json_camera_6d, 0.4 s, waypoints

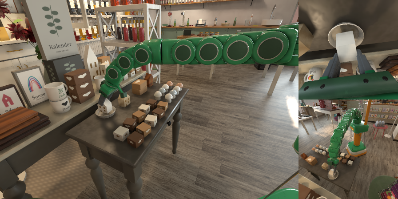R -243 6 798, -47 66 59, -40 45 -80, 43. Camera 1125, -3 -88 -48
{"arm": {"position": [-0.243, 0.006, 0.798], "rotation": [0.791, 0.609, -0.052, -0.396, 0.445, -0.803], "gripper": 0.043}}

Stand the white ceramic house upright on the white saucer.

{"arm": {"position": [-0.244, 0.021, 0.806], "rotation": [0.788, 0.613, -0.049, -0.398, 0.447, -0.801], "gripper": 0.031}}
